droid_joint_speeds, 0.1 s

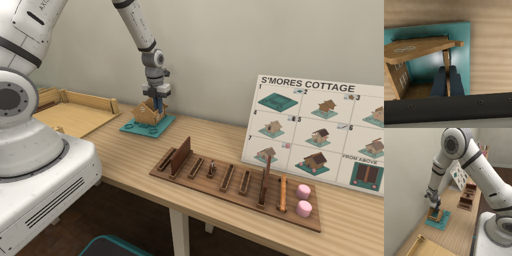R joints 6 38 114 -1 28 -9, 539 -53 72, -1 -1 -100, 6 -100 0, 6. Torso joints 544. Camera -109 -502 448, 78 35 -52, 40 -92 -1

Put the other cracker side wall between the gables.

[0.00, 0.01, 0.00, 0.00, -0.01, 0.00, 0.94, 0.000]
